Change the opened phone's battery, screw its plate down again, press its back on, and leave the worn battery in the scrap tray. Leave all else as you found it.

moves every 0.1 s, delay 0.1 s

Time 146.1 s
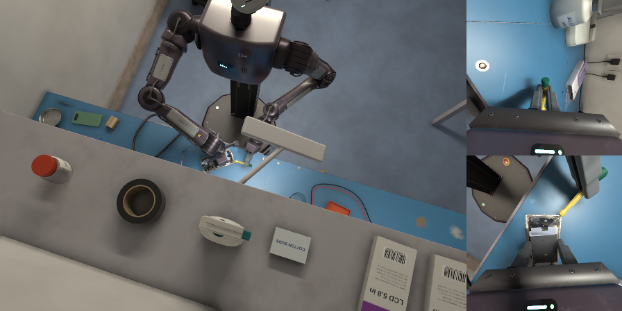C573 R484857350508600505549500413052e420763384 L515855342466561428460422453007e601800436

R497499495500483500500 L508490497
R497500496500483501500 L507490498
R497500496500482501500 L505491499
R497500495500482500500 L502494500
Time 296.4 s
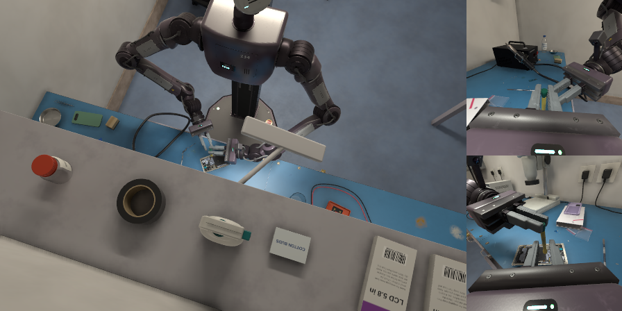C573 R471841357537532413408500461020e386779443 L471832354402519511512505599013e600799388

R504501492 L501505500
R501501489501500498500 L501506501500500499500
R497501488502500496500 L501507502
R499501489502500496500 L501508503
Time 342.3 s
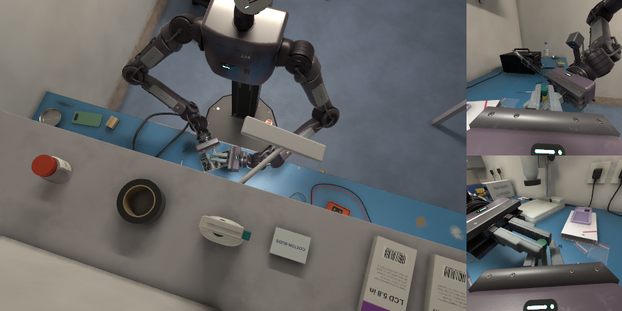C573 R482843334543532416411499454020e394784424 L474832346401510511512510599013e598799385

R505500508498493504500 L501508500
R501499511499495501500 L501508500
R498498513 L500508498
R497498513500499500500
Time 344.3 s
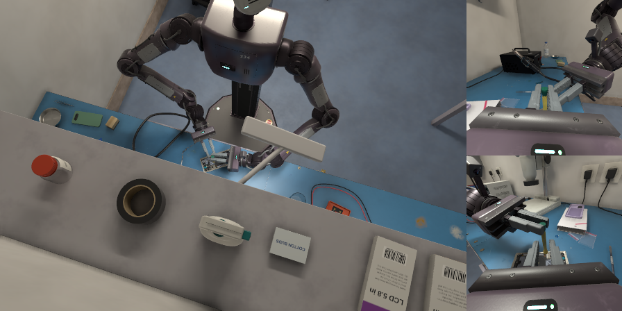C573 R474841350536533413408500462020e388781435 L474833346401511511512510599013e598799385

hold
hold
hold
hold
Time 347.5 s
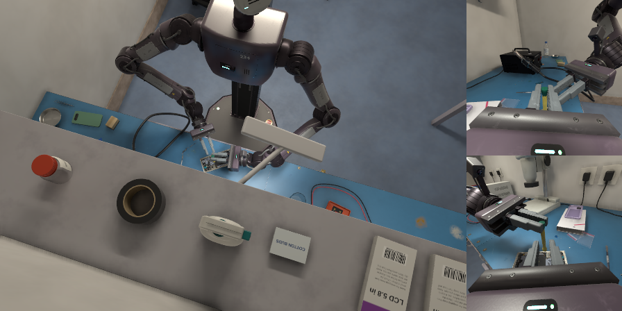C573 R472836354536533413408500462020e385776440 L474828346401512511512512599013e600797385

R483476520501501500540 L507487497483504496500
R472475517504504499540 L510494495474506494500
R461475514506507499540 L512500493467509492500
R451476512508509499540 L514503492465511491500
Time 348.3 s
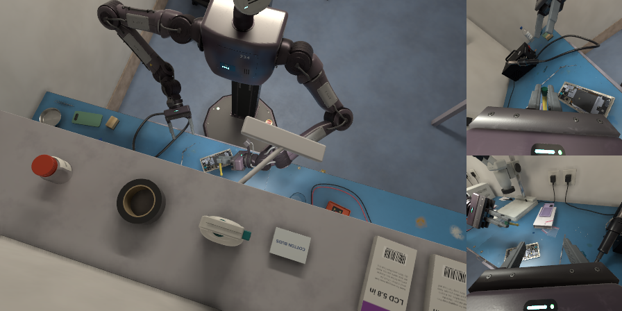C573 R433815367517550415401508485096e381738475 L484826340412547513547577544013e607781373

R437486511509514499500 L516505491468520491500
R437488511509514500500 L515505492469521492500
R436491513509514500500 L515506492470522492500
R437493513509514499500 L516506492471524491500
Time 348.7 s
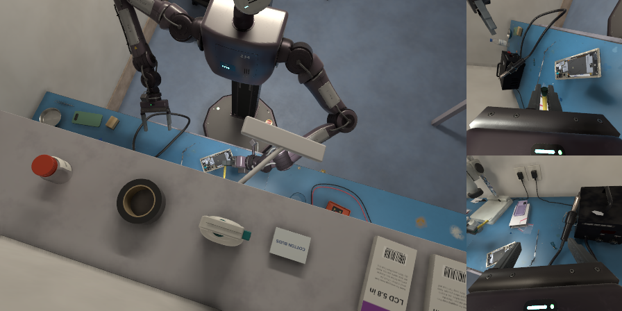C573 R405810371500561421401509507096e391727490 L491829336424564512563577488013e606774368

R436494512508515500500e508496509 L516506491472526490500
R436496512508515500500e503500504 L516507492474527491500
R436497513507515500500e500501500 L516508492475528491500
R437498513507515501500e496502496 L516509492477530491500
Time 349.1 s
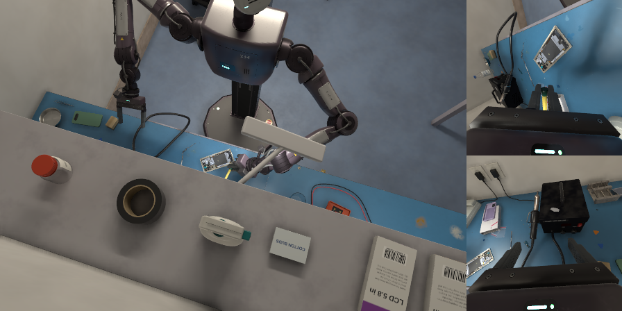C573 R376808376483570431405508530096e393725493 L498832332439579511556552436013e604769362

R437498513507515502500e493504492 L517510492478531490500
R439499513506515502500e491506490 L517511492480532490500
R445500512505514501500 L517511492482532490500
R459499509504511501500 L517512492483533491500
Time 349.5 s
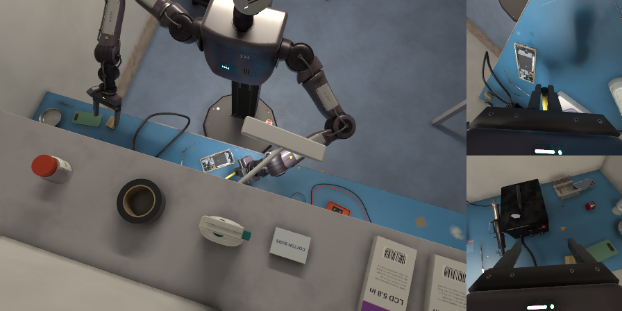C573 R352808381470575441413503549096e390727489 L504836328456589511527525407013e598764356

R475499506503507501500 L517513492485534491500
R489498503 L517514491487535490500
R498499502 L518516491489536489500
L517517492491535490500e481489488
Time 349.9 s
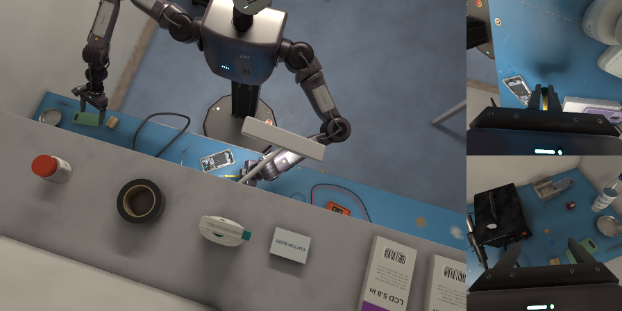C573 R342808383464577447417501556096e389728487 L513844324478597509471502404013e591762352

L515518493492532491500e480483487
L511521495494524493500e483485490
L508524497497515495500
L505525499499507498500
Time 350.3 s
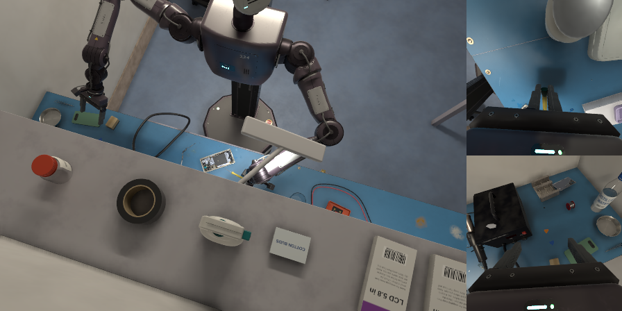C573 R342808383464577447417500556096e389728487 L517853321492599507438500422013e584757347

L503524500
L501518501
L501512501
hold
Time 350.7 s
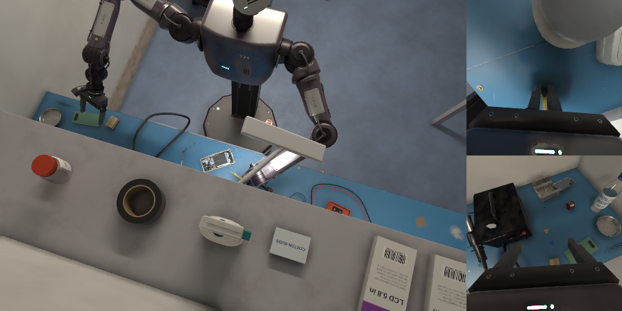C573 R342808383464577447417500556096e389728487 L518862321493599507436500423013e582760348

L501501501
hold
hold
hold
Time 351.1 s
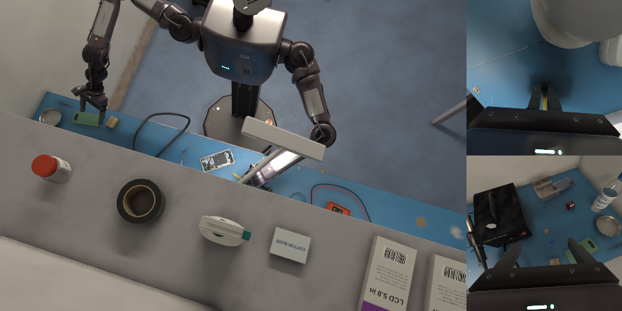C573 R342808383464577447417500556096e389728487 L518862321493599507436500423013e582761348

hold
R503498500
hold
hold
hold
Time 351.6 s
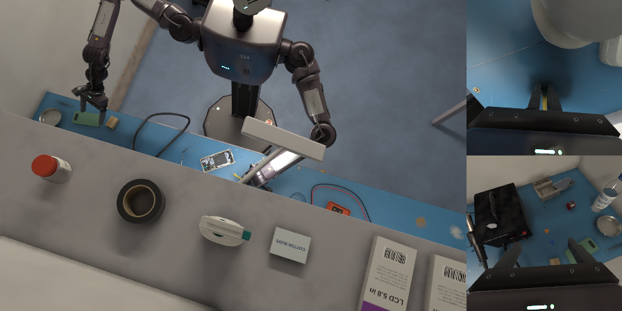C573 R342808382464577447417500556096e389728487 L518862321493599507437500423013e582761348

L501501501
L501503500
L501504500
L501503501500500500517
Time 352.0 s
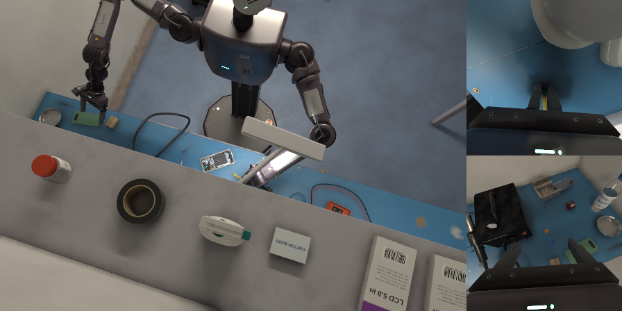C573 R342808382464577447417500556096e389728487 L518863321493599507437501423013e581761348

hold
R501499501
hold
hold
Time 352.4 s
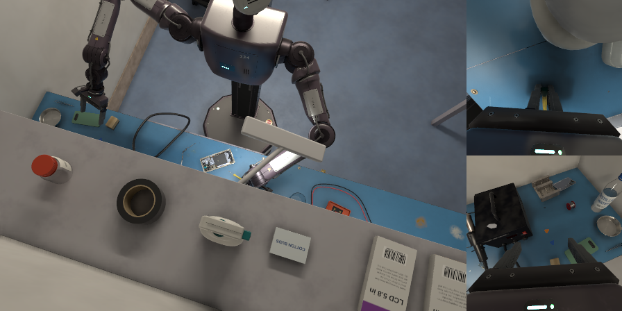C573 R342808382464577447417500556096e389728487 L518864321493600507437501423028e581761348

hold
L500500500
hold
hold
hold
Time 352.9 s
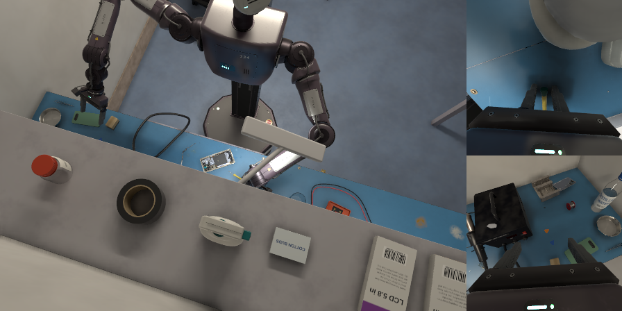C573 R342808382464577447417500556096e389728487 L518864321493600507437501423029e581761348

hold
hold
hold
hold
hold
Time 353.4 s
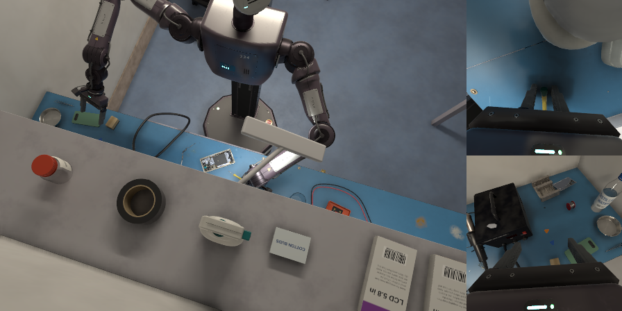C573 R342808382464577447417500556096e389728487 L518864321493600507437501423029e581761348

hold
hold
hold
hold
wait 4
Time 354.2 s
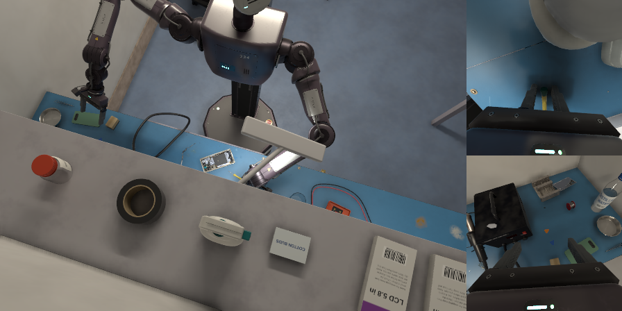C573 R342808382464577447417500556096e389728487 L518864321493600507437501423029e581761348

hold
hold
hold
hold
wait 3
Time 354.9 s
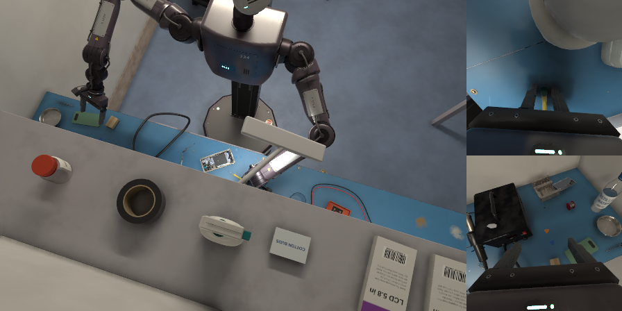C573 R342808382464577447417500556096e389728487 L518864321493600507437501423029e581761348

hold
hold
hold
hold
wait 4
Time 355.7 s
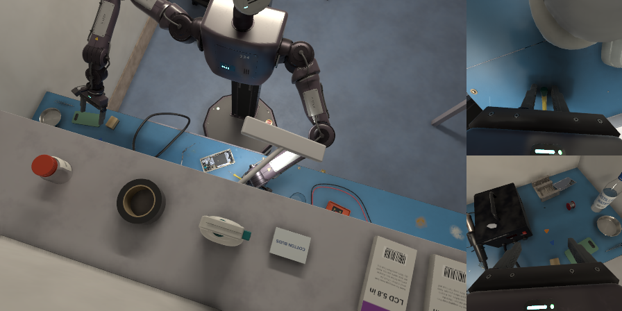C573 R342808382464577447417500556096e389728487 L518864321493600507437501423029e581761348

hold
hold
hold
hold
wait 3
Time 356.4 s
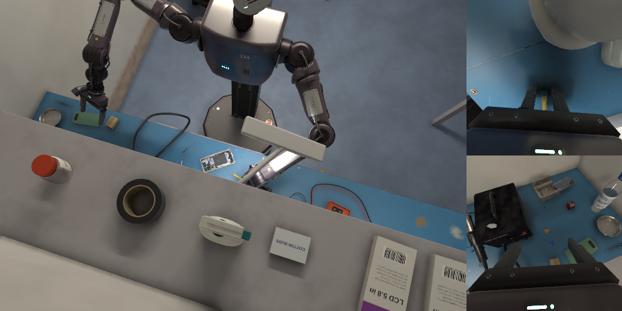C573 R342808382464577447417500556096e389728487 L518864321493600507437501423029e581761348

hold
hold
hold
hold
hold
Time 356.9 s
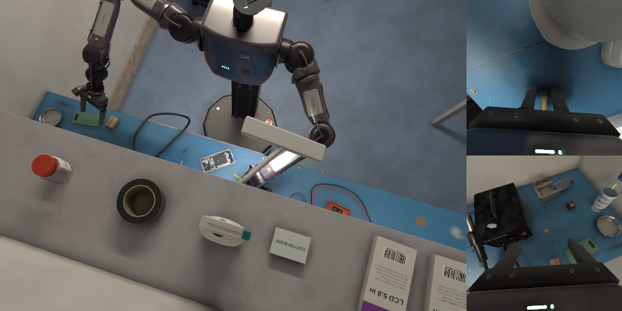C573 R342808382464577447417500556096e389728487 L518864321493600507437501423029e581761348

hold
hold
hold
hold
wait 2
